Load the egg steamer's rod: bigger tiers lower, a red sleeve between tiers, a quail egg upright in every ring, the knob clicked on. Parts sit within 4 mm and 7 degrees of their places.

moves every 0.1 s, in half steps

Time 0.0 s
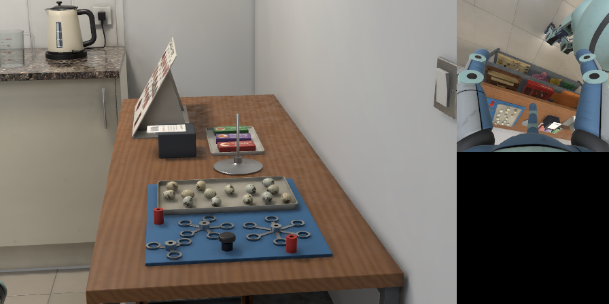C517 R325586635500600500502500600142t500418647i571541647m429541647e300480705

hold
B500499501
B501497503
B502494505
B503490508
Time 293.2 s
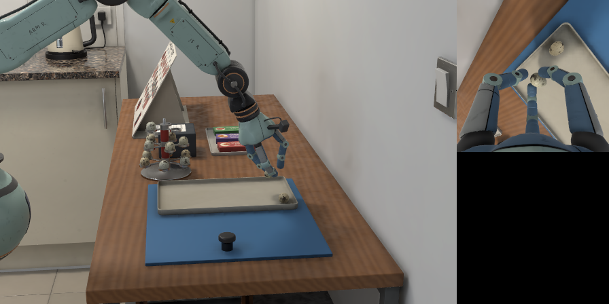C517 R522634658536592512415538465023t500482646i519508646m482508646e432524638

R463418528498454539500
R451422535505444542500
R446434538514440538500
R446444538524438535500
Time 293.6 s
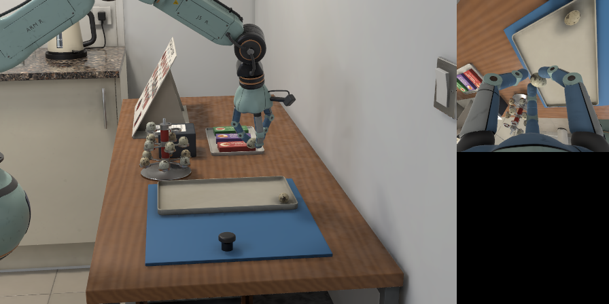C517 R510619665502597526428519433023t500482646i519508646m482508646e431521636

R447456535533440531500
R447464535540442527500
R448470537547444518500
R448474537553446514500
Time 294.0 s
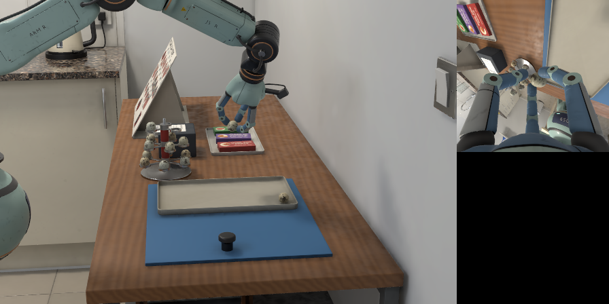C517 R498610674472583548458534416023t500482646i519508646m482508646e435527634

R447478535557452509500
R448484537560456505500
R446488538564460501500
R447492540566466497500
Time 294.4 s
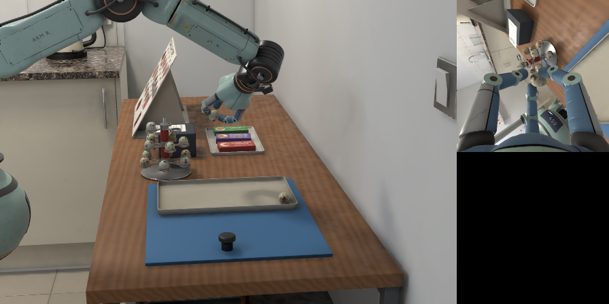C517 R486606683452557567483569429023t500482646i519508646m482508646e438532632

R444496542569470493500
R443500545568474489500
R442508547569480486500
R442514550568484484500
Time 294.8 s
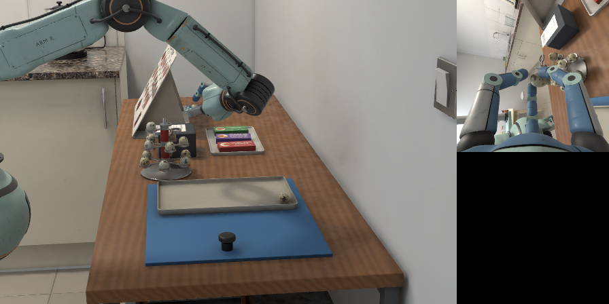C517 R475605692443528577500594465023t500482646i519508646m482508646e440537635

R448522549562490486500
R456528546551494487500
R465530535534496491500
R478522525516498495500
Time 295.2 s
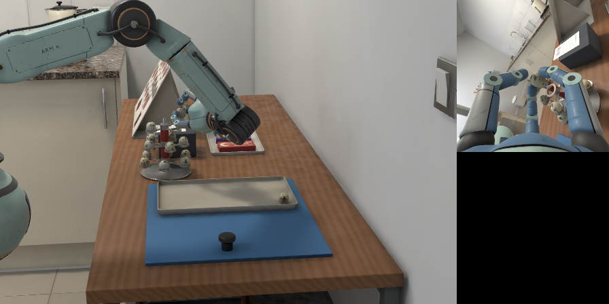C517 R465611702440503580511599504023t500482646i519508646m482508646e442546640

R490512511
R498504504
R500500500500500500500
R500500500
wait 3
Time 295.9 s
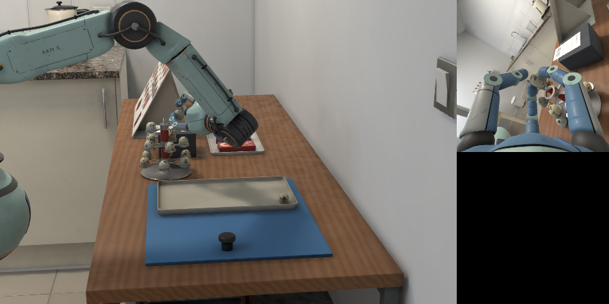C517 R464612703440503580511599505023t500482646i519508646m482508646e442548642

hold
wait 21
R493516497500494500500
R487530494498486501500
R487532494498488501500
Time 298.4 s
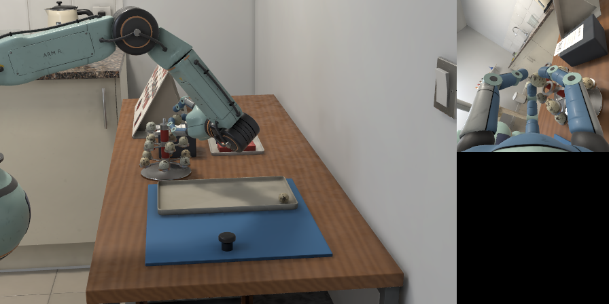C517 R462616702435503576511599505023t500482646i519508646m482508646e443551642

R491526496500492500500
R494522499
R500518500
R500512500
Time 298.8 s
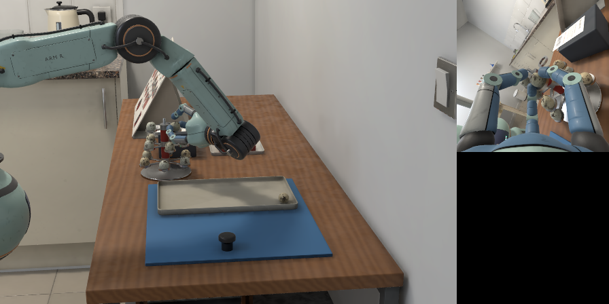C517 R461620702434503575510599505023t500482646i519508646m482508646e444556643

hold
Rt500497500i498501499m502501499
Rt500492501i503504500m497504500
Rt500490501i506506500m493506500
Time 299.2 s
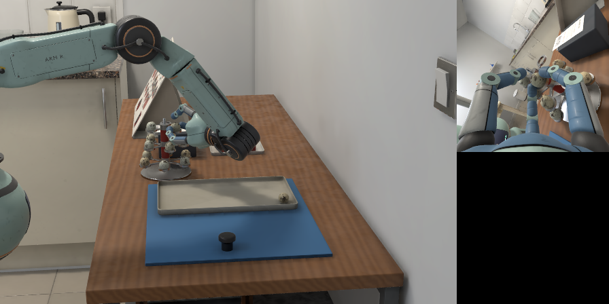C517 R461620702434503575511599505029t500477646i520510646m481510646e444556643

Rt500492501i506506501m493506501
Rm495504500
hold
hold
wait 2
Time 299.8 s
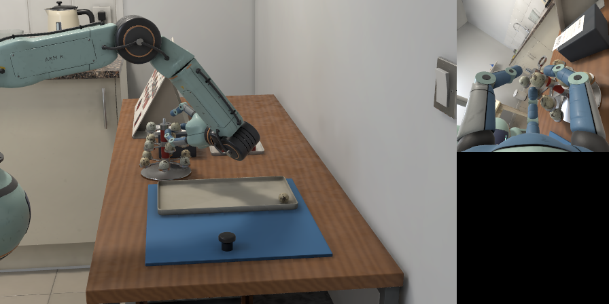C517 R461620702434503575511599505042t500471647i525515647m475515646e444556643

R493502497500504500500
R484504493498512501500
R478504483498528504500
R472502473498542504500
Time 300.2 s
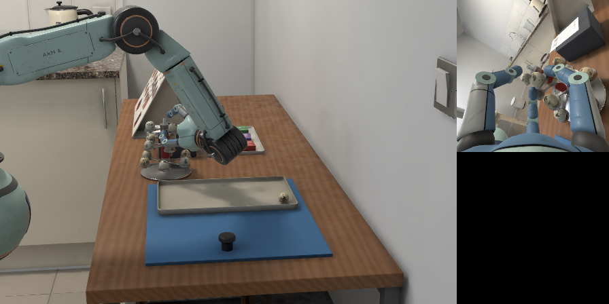C517 R458621700446502584509600503042t500471647i526515647m475515646e443550641

R466498472498550504500
R463498478497552507500
R458500486497552507500
R454500491497554507500
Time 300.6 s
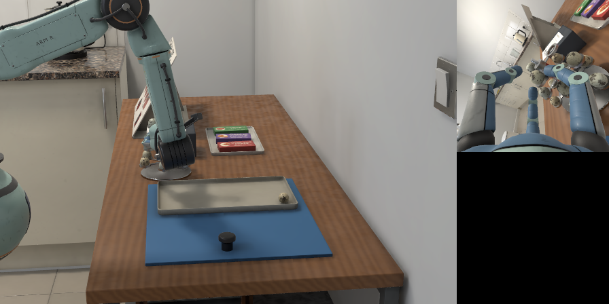C517 R452621697478502598506600499042t500471647i526515647m475515646e440537636

R451498500497554507500
R451498509496552505500
R457500517496550505500
R461500521497548507500
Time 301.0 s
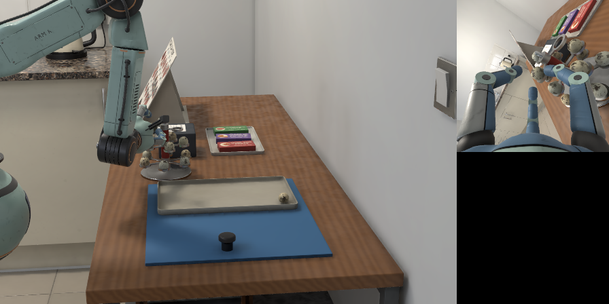C517 R442620699523504597500600495042t500471647i526515647m475515646e435531642

R471498513498536504500
R478496499498522501500
R482490471500510500500
R481484446501502497500t500501499i499499499
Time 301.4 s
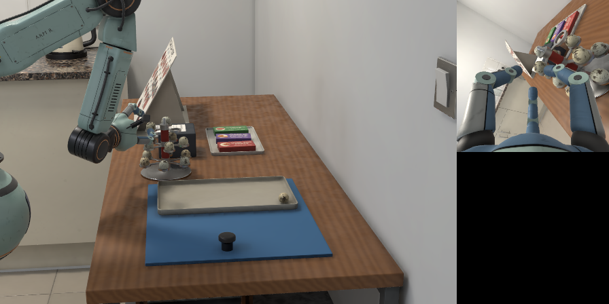C517 R437619696537506593498600494042t500471647i526515647m475515646e433531650

R493484436503488486500t500504499i495497498m504498499
R510486435503476475500t500501500i498499500m502499500
R533492435503468463500t500502499i497498499m503498499
R554498436503464451500t500499501i501501501m499500501
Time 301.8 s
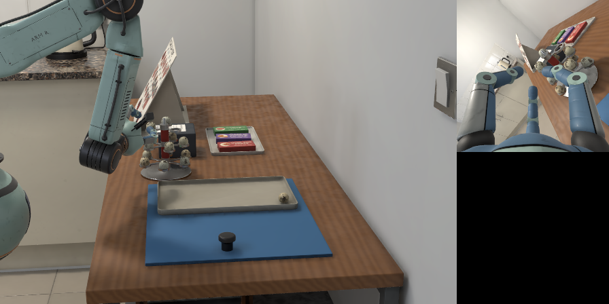C517 R439616684524499597517599497037t500473646i523513646m477514646e438531630

R569506441503460444500m500500501
R576508448502458438500t500499501i501501501
R578508454500458434500
R575506461500458434500
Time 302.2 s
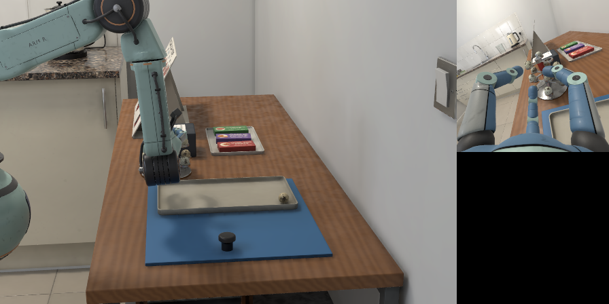C517 R454617672491496600558581509038t500473647i523514647m477514647e441536617

R570506469502458435500
R569506471503460432500
R567506475501462433500
R565506476501462433500
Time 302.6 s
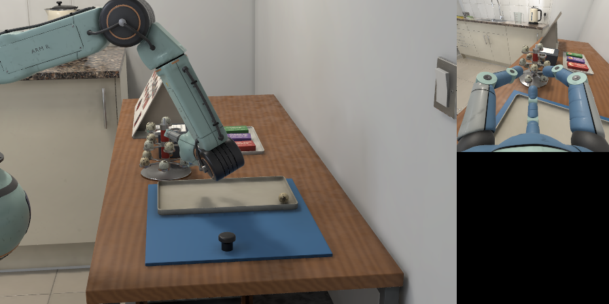C517 R467619664461508592584544532038t500473647i523514647m477514647e444543615

R564506477501460433500
R562506478501460436500
R563506480500458434500
R561508481500458434500
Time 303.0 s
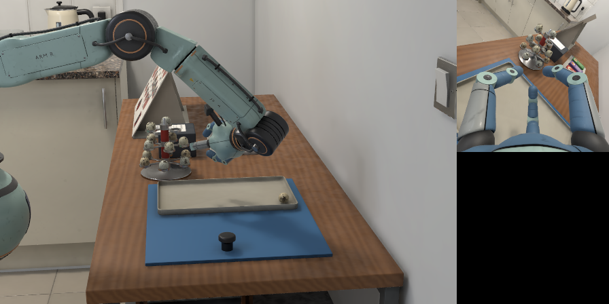C517 R482622658443536574579497562038t500473647i523514647m477514647e446550617

R561508481500458434500
R561508481498456436500
R562508483494456438500
R562510483493454439500
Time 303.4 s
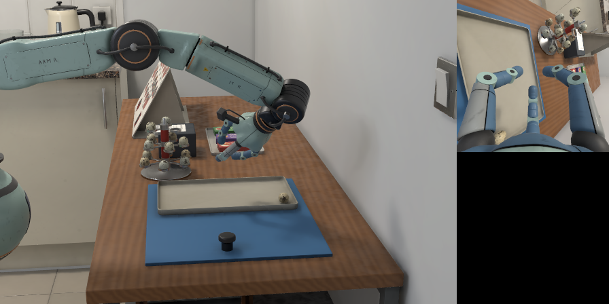C517 R496624653446565553545469584038t500473647i523514647m477514647e447555620

R564510482491452440500
R564512482488452439500
R567514482487452440500
R571516482483452442500
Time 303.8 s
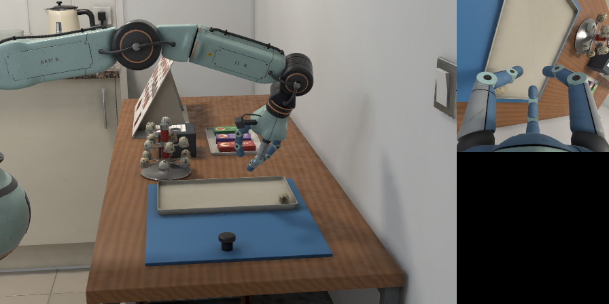C517 R508627648462587532502466594038t500473647i523514647m477514647e447556625

R576522482478452445500
R576526482475452447500
R566530485477460455500
R554534488481468465500
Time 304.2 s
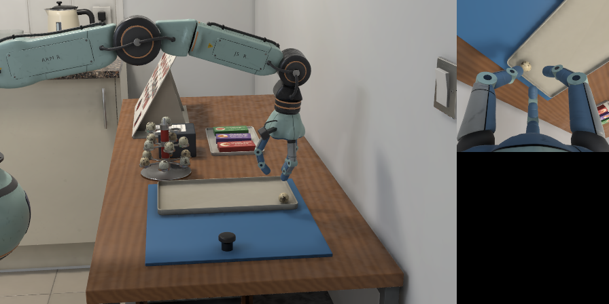C517 R526634642492600505458492591038t500473647i523514647m477514647e446554630

R534536491488480477500
R517534497493490488500
R504520500497498495500
hold
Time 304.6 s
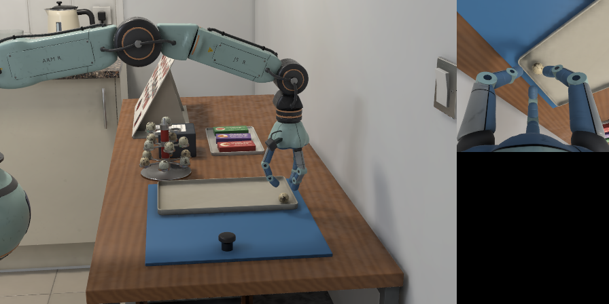C517 R530640641500600500451500587038t500473647i523514647m477514647e446555632

R500502500
hold
hold
hold
R501502494t500503499i498498499m503498499
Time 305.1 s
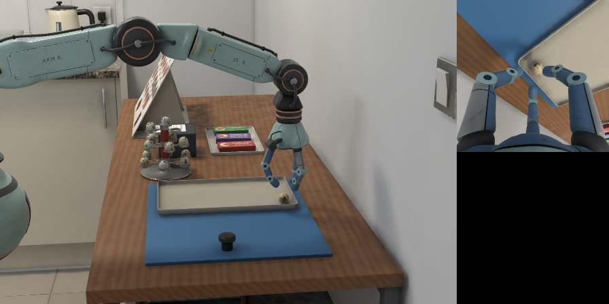C517 R530640641500600500452500588038t500473647i523514647m477514647e446555632

R504506488t500504498i495497498m505497498
R505508485t500505500i496497500m504497500
R505508485499500498500t500510501i492495501m508495501
R504508488t500508501i494497501m505497501
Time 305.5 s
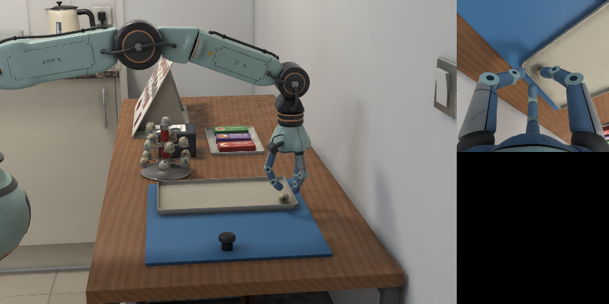C517 R531641638500600500452500588027t500479647i519511647m482510647e447557630

R503508489t500503499i495497498m505497498
R502516492t500503500i496498500m504498500
R502522496t500503499i496498499m504498499
R499520503t500504499i497498499m504498499
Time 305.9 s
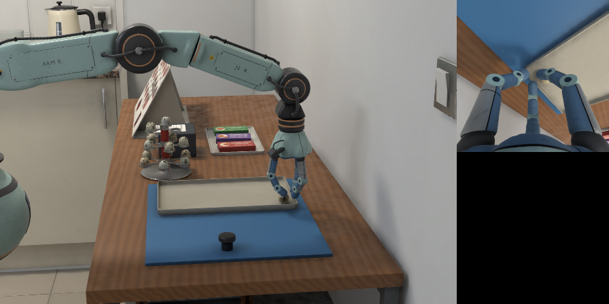C517 R531644636501600500452500588015t500484646i513508646m487508646e447559629

R497516507t500501499i499499499m502499499
R493510511t500502499i497498499m503498499
R491506515t500500501i500500501m501500500
R491506515t500501500i498499500m502499500
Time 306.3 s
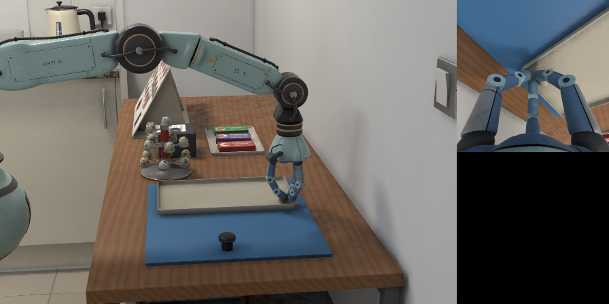C517 R530647638501600500452500588008t500487645i510506645m490506645e447559631

R492510514t500501500m501499500
R492510514t500499501i502501501m497501501
R491504515
R491500515m497502501
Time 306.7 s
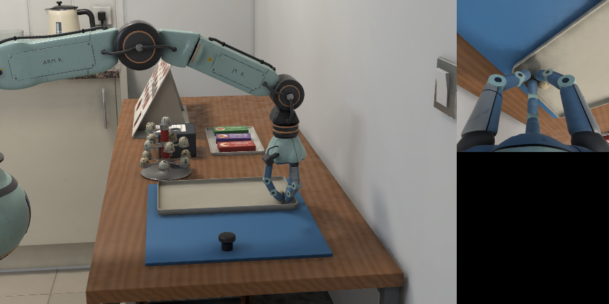C517 R528649642501600500452500588010t500486647i511506646m489506646e447557633

R490500518
R490502518
R491498515
R495484508
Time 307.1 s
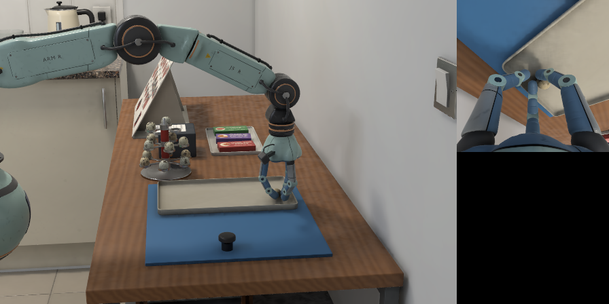C517 R526649646501600500452501588012t500486647i512507646m488507646e446554635

R500472500500502500500t500498500i502501500m498501500
R500470500494510499500
R498474508490520495500t500494500i505503500m495503500
R493484519485532491500
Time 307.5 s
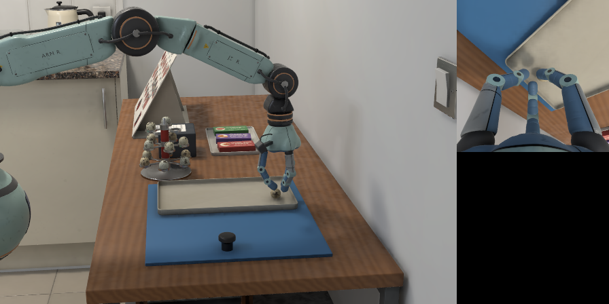C517 R526643646502600497457503590015t500484647i514508646m486508646e444550636

R487490525481540488500t500495499i505503500m495503500
R487494525479542489500t500495499i505503500m495503500
R489494523479540489500t500495500i505503500m495503500
R493498519485530491500
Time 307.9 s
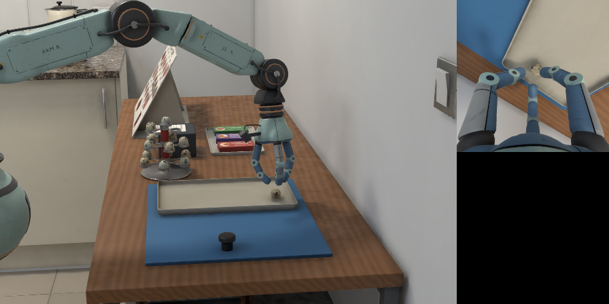C517 R524641651507598479489521597030t500477646i520511646m480511646e441547644

R494498513490520495500
R496498505494510499500
hold
hold
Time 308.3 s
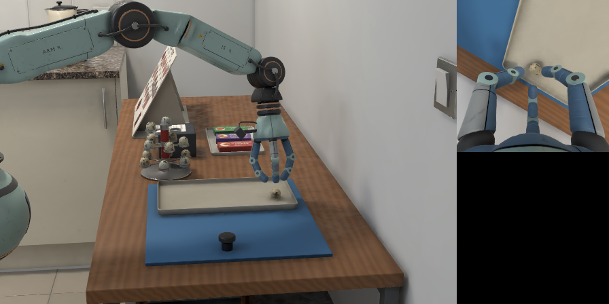C517 R523640652507596474498526597034t500475647i522512646m478512646e441548646

R500502500500500500500
hold
R500500500
hold
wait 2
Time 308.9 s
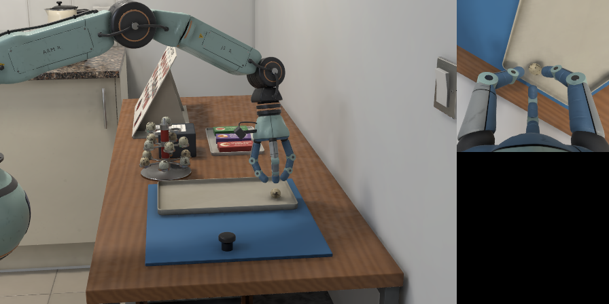C517 R523640652507596474498526597034t500475647i522512646m478512646e441548646

R503510489
R505522481500502500500
R504528479
R502526485
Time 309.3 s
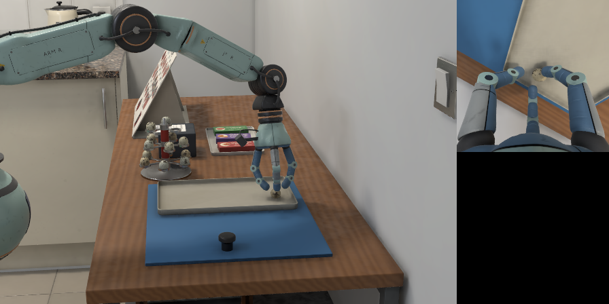C517 R524645649507596474499526597034t500475647i522512646m478512646e442550645

R502522492
R501520497502500499500
hold
R500504500t500505500i496498500m504498500
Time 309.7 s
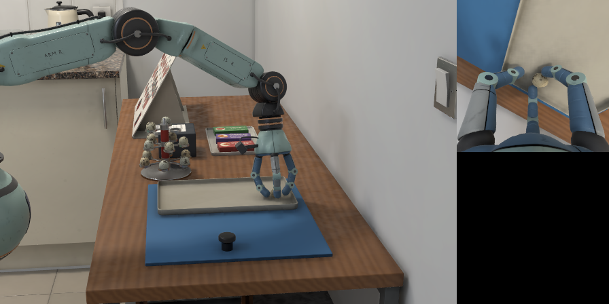C517 R524648648507596475499525597034t500475647i522512646m478512646e443552644

Rm508496500
R500498500t500505500i496498500m504498500
Rt500505500i498499500
Rt500501500i497499499m502499499
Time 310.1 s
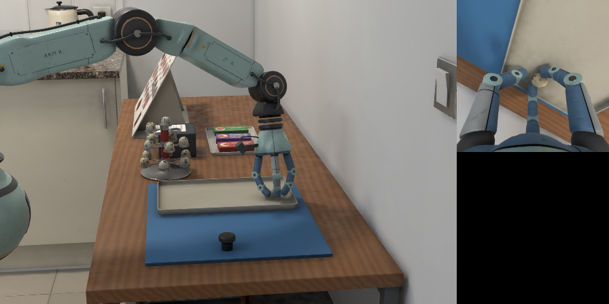C517 R524648648508596475499525597025t500482647i520511647m481510647e443552644

Rt500502499i495498498m505498498
Rt500502499i494497498m506497498
hold
hold
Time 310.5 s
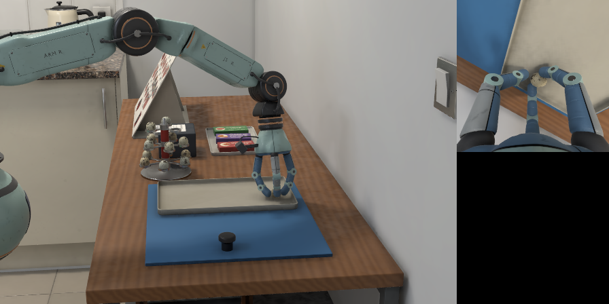C517 R524648648508596475499525597022t500484646i519509647m482508646e443552644

R500492500
R500486500
R500482500
R500484500
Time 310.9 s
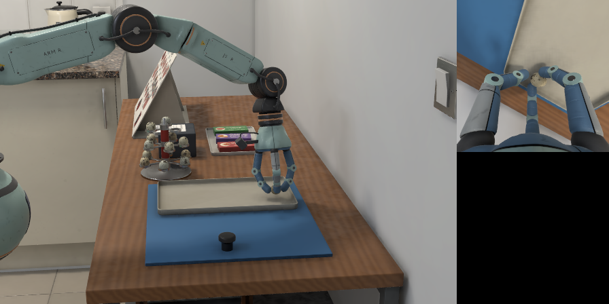C517 R524645648507596475499525597022t500484646i519509647m482508646e442550644

R500490500
hold
hold
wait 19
R499482503501504502500
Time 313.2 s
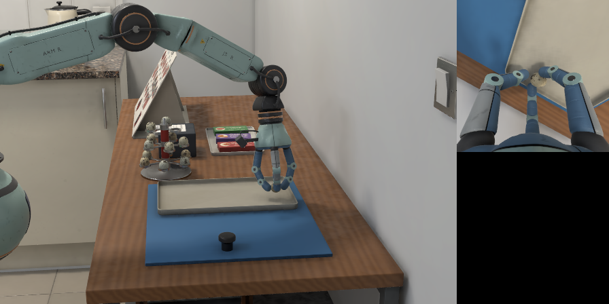C517 R524644648507596475500525597022t500484646i519509647m482508646e442549644

R498462504503512505500
R489442509508528509500
R480430517513544513500
R468426529516556518500
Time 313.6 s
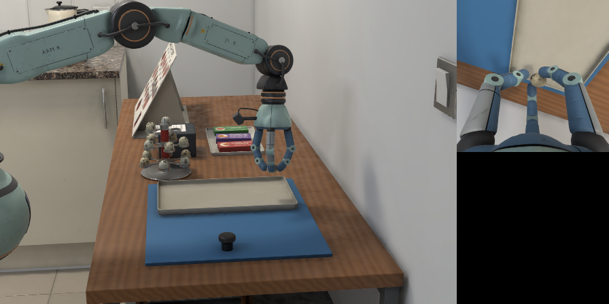C517 R520631651495598482522519596022t500484646i519509647m482508646e442547643

R458430535517562524500
R453438538515566528500
R452448541512566530500
R451456542511566533500
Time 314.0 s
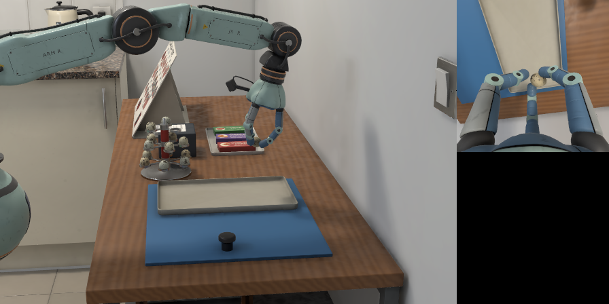C517 R511619660474597498557517580022t500484646i519509647m482508646e443550641

R450460540509566537500
R450466540505564539500
R449468543505562542500
R446472545504560545500
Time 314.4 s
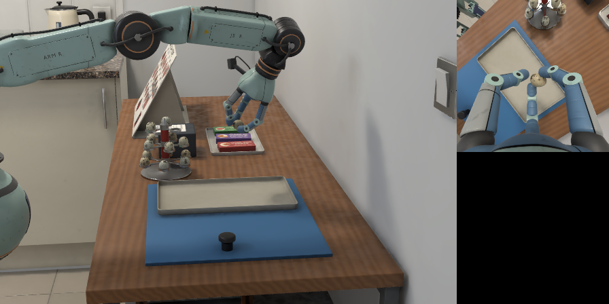C517 R498610671451584523583536543022t500484646i519509647m482508646e444553639

R444476546503558547500
R442478547500556549500
R442482547499554552500
R438486552499552555500
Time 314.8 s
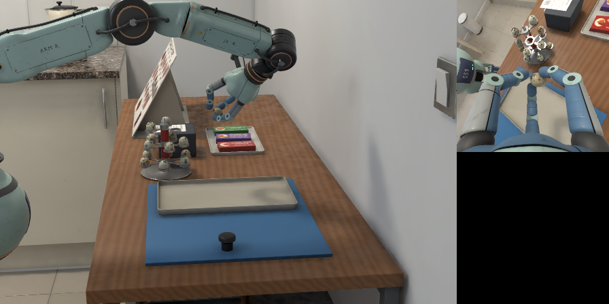C517 R486605682438563546575566510022t500484646i519509647m482508646e442545638

R434492557497550556500
R427500561496546559500
R427512564497540560500
R432526561499534555500
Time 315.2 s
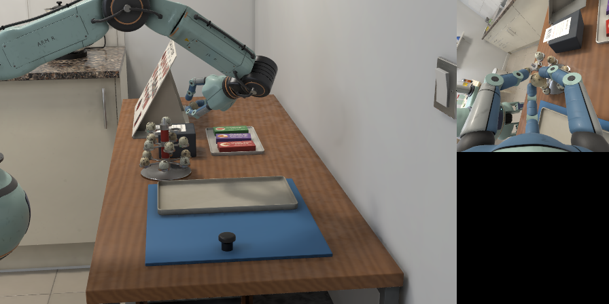C517 R472604695434540564545589491022t500484646i519509647m482508646e439538640

R442536555498526543500
R459536540498514527500
R474530523498506513500
R487516510
